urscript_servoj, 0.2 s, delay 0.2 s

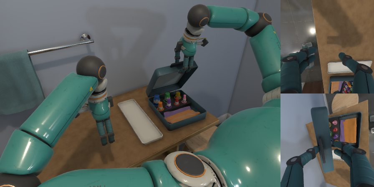R joints 160 65 -81 110 106 -102 -85, 478 -114 262, 39 -11 -91, -88 26 -41, 36, tips 0 -28 145, 12 25 147, -12 25 147. L joints 122 103 -53 125 -63 104 46, 401 298 170, 8 -2 -100, 98 -19 9, 60, tips 0 39 146, 12 -37 147, -12 -38 147. Torso joints 267. Camera -40 427 593, 71 -45 -54, -56 -83 -5
servoj([2.7969, 1.1343, -1.4090, 1.9202, 1.8534, -1.7759, -1.4885]) # right
rq_move(182) # right
set_thumb([0.000, -0.028, 0.145]) # right
set_index([0.012, 0.025, 0.147]) # right
set_middle([-0.012, 0.025, 0.147]) # right
servoj([2.1332, 1.7894, -0.9229, 2.1746, -1.0949, 1.8069, 0.8047]) # left
rq_move(134) # left
set_thumb([0.000, 0.039, 0.146]) # left
set_index([0.012, -0.037, 0.147]) # left
set_middle([-0.012, -0.038, 0.147]) # left
set_torso([0.267])

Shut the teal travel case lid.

servoj([2.8113, 1.1235, -1.4176, 2.0535, 1.8365, -1.7743, -1.3040]) # right
rq_move(160) # right
set_thumb([0.000, -0.035, 0.145]) # right
set_index([0.012, 0.030, 0.147]) # right
set_middle([-0.012, 0.030, 0.147]) # right
set_index([0.012, -0.038, 0.147]) # left
